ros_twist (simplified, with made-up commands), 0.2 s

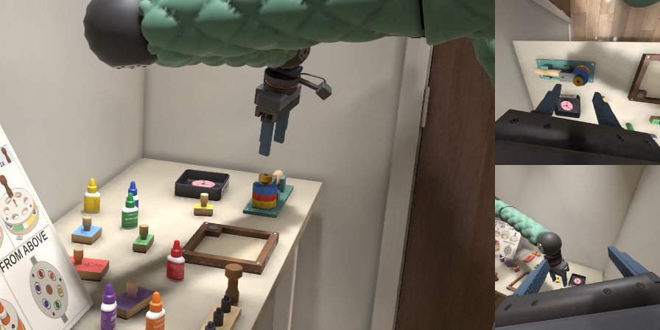R 656 -157 408, 65 76 -7, 72 -59 37, 110. L 731 15 148, 19 -11 -98, -35 92 -17, 60. Base. Camera -376 1158 580, 69 -67 -29, -68 -73 7

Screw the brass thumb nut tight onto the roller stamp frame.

right_twist: {linear: {x: -0.001, y: 0.003, z: 0.001}, angular: {x: 0.00, y: 0.00, z: 0.00}}
right_gripper: {position: 0.110}
left_twist: {linear: {x: -0.093, y: 0.035, z: 0.082}, angular: {x: -0.31, y: -0.37, z: 0.96}}
left_gripper: {position: 0.060}
cmd_vel: {linear: {x: 0.000, y: 0.000}, angular: {z: 0.00}}
